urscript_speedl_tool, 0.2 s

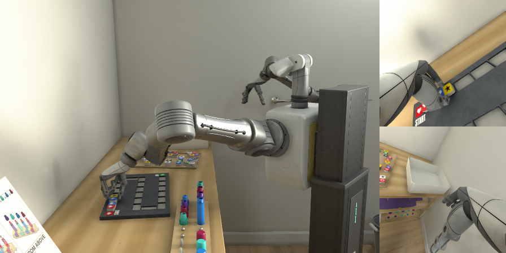R 345 288 2011, 0 100 0, -72 0 69, 104, tips 9 -10 133, 25 112 135, 7 113 135, -11 113 131. L -291 520 1258, 0 100 0, 100 0 6, 10, tips 16 -33 133, 17 -70 135, 7 -49 68, -11 -47 60. Base. Camera 1349, 0 20 98, 100 2 0

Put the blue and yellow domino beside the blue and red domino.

speedl(in_tool([0.000, 0.000, 0.000, 0.00, 0.00, 0.00]), a=5) # right
rq_move(0) # right
set_thumb([0.000, 0.000, 0.000]) # right
set_index([0.000, 0.000, 0.000]) # right
set_middle([0.000, 0.000, 0.000]) # right
set_ring([0.000, 0.000, 0.000]) # right
speedl(in_tool([0.000, 0.000, 0.000, 0.00, 0.00, 0.00]), a=5) # left
rq_move(234) # left
set_thumb([0.002, 0.051, 0.015]) # left
set_index([-0.007, -0.052, 0.015]) # left
set_middle([0.000, 0.000, 0.000]) # left
set_ring([0.000, 0.000, 0.000]) # left
set_base([0.000, 0.000, 0.00])
